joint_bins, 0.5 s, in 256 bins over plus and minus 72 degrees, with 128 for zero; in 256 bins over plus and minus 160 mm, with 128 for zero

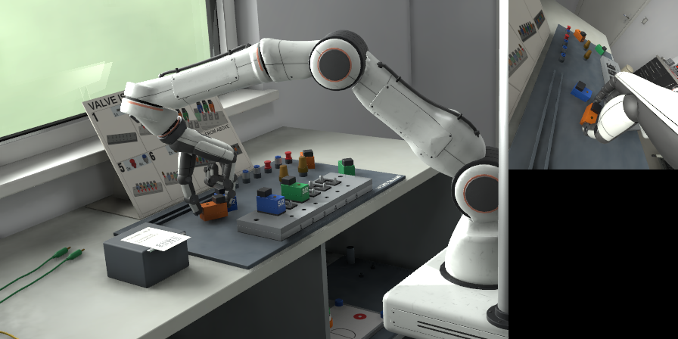R joints -22 41 64 -71 127 92, 645 123 47, 0 -1 -100, -41 -91 1, 30, tips 21 33 176, 20 103 178, 9 64 89, -15 60 80, -31 59 72. Torso joints 403. Base. Camera -564 1422 656, 61 -74 -29, -78 -62 -8

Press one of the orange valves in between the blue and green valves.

126 114 132 118 132 107 27 128 128 128 128 128 128 128 128 128 128 128 128 128 128 128 128 128 128 128
